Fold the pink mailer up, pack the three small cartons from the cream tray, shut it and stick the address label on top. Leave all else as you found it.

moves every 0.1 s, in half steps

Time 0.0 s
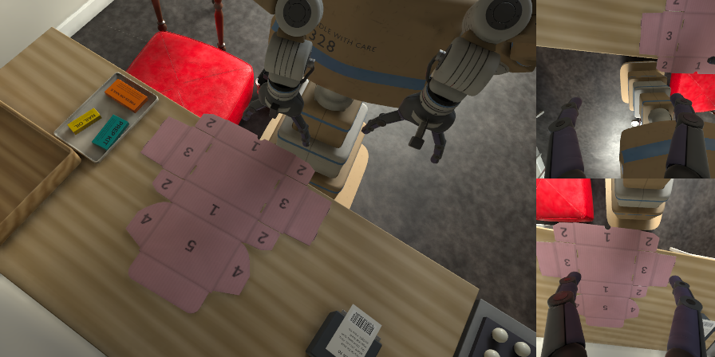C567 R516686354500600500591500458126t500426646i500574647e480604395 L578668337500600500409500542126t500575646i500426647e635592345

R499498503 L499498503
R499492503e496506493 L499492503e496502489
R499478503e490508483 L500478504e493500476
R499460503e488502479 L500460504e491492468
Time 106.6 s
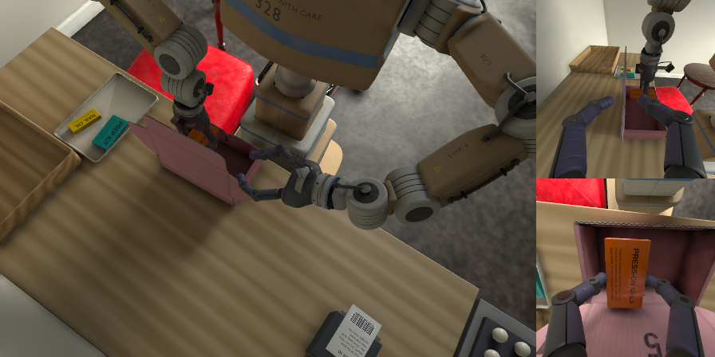C567 R469714361500600500587500450053t500465646i500535646e434619394 L502669322419539543545495589035t500526646i500475646e602611319

hold
hold
R500532504502498499500
R500568504
R500588504
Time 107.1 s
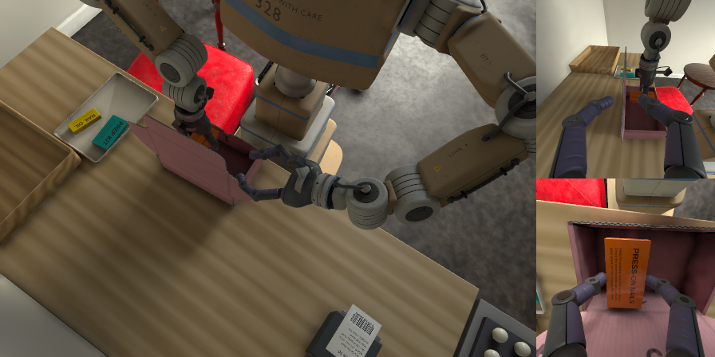C567 R469721361500600501587500451053t500465646i500535646e435624393 L502669322419539543545495589035t500526646i500475646e602611319

R501582502
R500560504
R500536504 L500498504
R499516503
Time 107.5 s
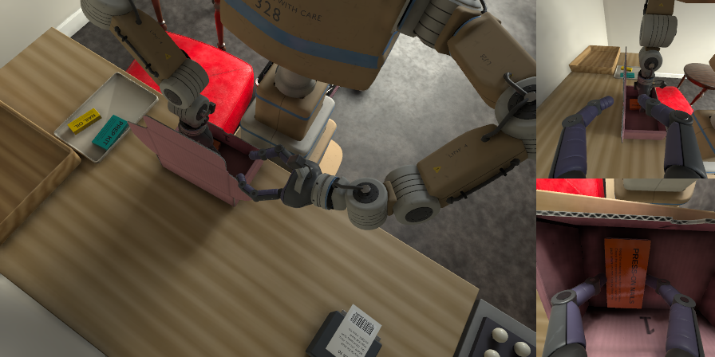C567 R469735361500600501587500451053t500465646i500535646e436634391 L502669322419539543545495589035t500526646i500475646e602611319

hold
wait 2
Rt500505499i500493499
Rt500501500i500499500
Rt500498500i500502500
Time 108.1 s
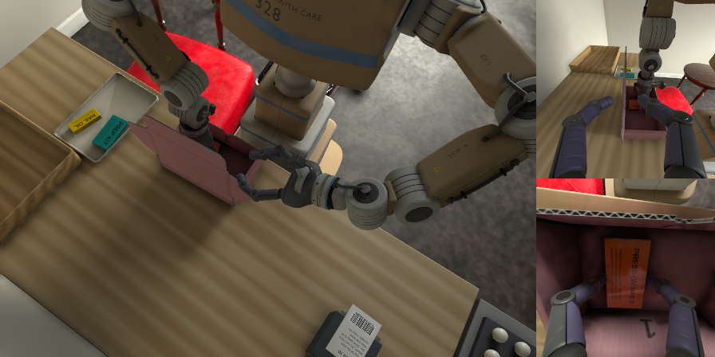C567 R469736361500600500587500451054t500465646i500536646e436635391 L502669322419539543545495589035t500526646i500475646e602611319

Rt500496500i500504500
Rt500496500
hold
Rt500498500
hold
R500494504
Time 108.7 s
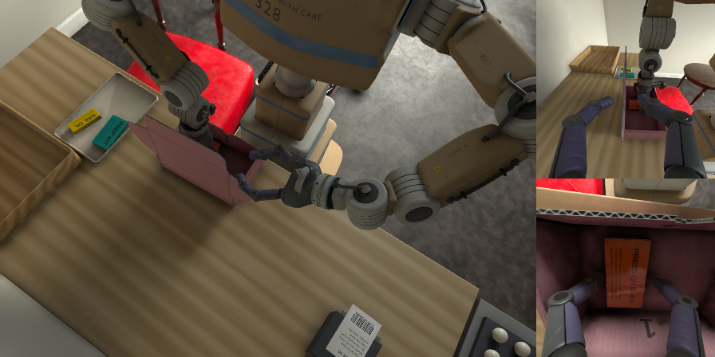C567 R469735361500600500587500451062t500460646i500539646e436635391 L502669322419539543545495589035t500526646i500475646e602611319

R499486503
R499460503
R501426502
R498404504e493430511
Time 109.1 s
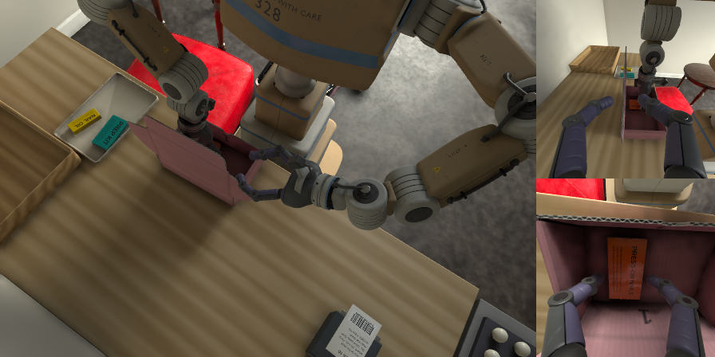C567 R469728361500600500587500451062t500460646i500539646e435630392 L502670322419539543545495589035t500526646i500475646e602611319

R491400508
R471420521502504499500
R441448538502508499500
R417474552500510500500
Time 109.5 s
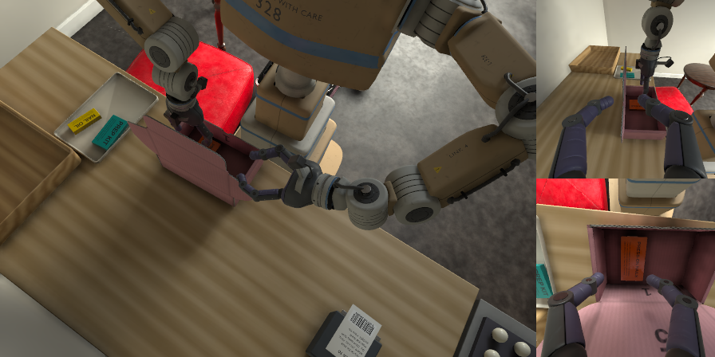C567 R463712364500600500586500449062t500460646i500539646e428618398 L502669322419539543545495589035t500526646i500475646e602611319

R406484558500510500500
R407490555502510499500
R405492552503510501500e442492572
R405494547501510502500e451494572
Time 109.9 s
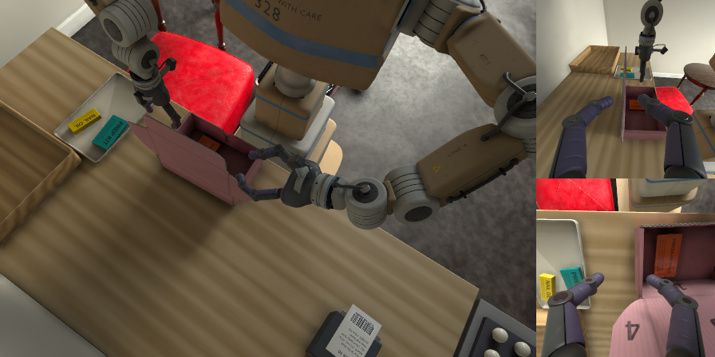C567 R444710375501600500582499443062t500460646i500539646e414616413 L502669322419539543545495589035t500526646i500475646e602611319

R402496546501510502500e453498575
R400502543501510502500e461508568
R402506538501510502500e469512559
R402512530500510500500e476516551
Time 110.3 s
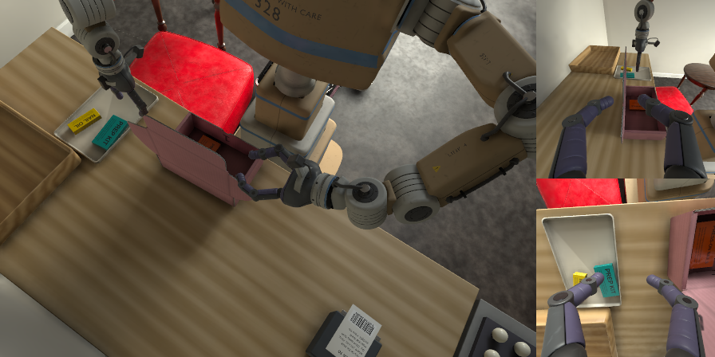C567 R423710384501600500578500437062t500460646i500539646e405617429 L502669322419539543545495589035t500526646i500475646e602611319

R403518520500510500500e486516531
R401526513501510502500
R403534504499510503500
R403538500499510503500e494540494
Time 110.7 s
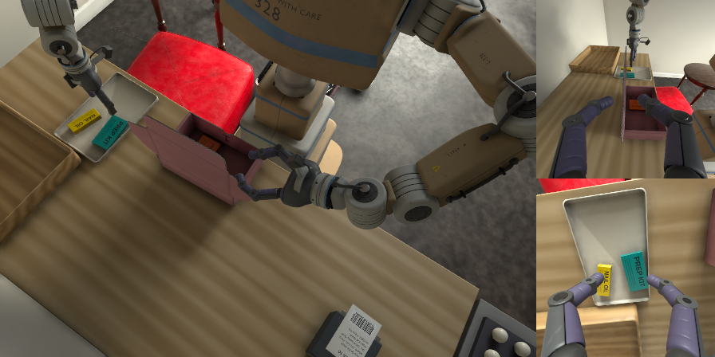C567 R403716386501600501573500432062t500460646i500539646e402621434 L501669322419539543545495589035t500526646i500475646e602611319

R401542496499512503500
R423534498
R461516497499504503500
hold
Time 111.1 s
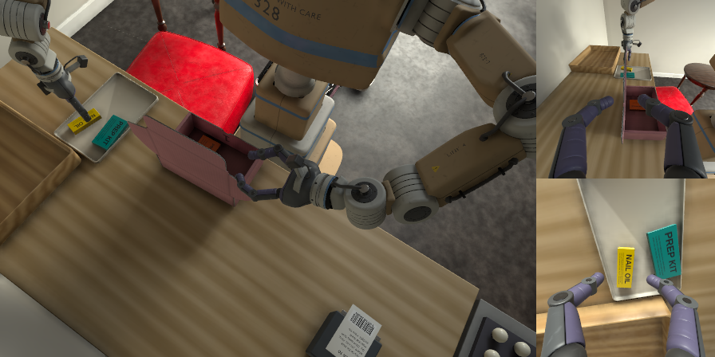C567 R387723386501600501569500428062t500460646i500539646e402627432 L501670322419539543545495589035t500526646i500475646e602611319

R504496500
hold
hold
hold
R506498499
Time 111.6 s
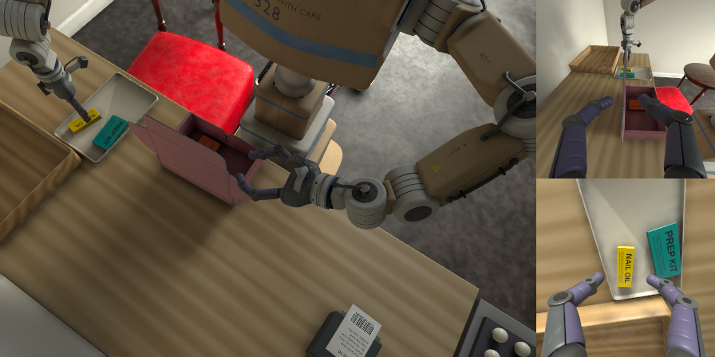C567 R387723386500600500569500428062t500460646i500539646e402627432 L501669322419539543545495589035t500526646i500475646e602611319

hold
R506496499
hold
R503496501
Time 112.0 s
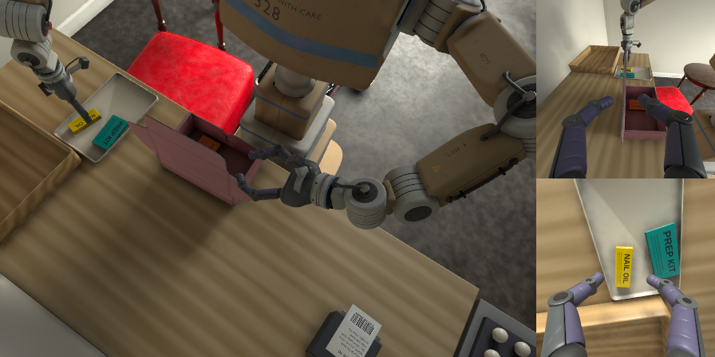C567 R388723385500600501569500428062t500460646i500539646e403627431 L501669322419539543545495589035t500526646i500475646e602611319

R501498502t500504500i500496500
R502524503t500501500i500498500
R506556506500502500500t500505500i500493500e500544488
R506564506t500505500i500495500e500556488
